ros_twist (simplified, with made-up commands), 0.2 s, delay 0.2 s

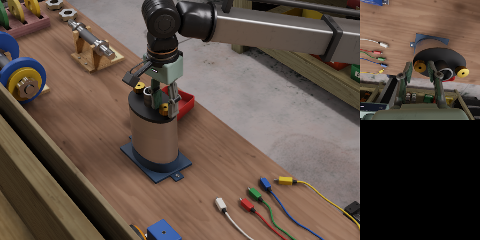R 898 -380 193, 0 0 -100, 20 -98 0, 37. Camera 1491 504 1011, -45 -63 -63, -80 60 -2

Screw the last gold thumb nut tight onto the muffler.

twist: {linear: {x: -0.005, y: -0.001, z: 0.081}, angular: {x: 0.00, y: 0.00, z: 0.04}}
gripper: {position: 0.034}
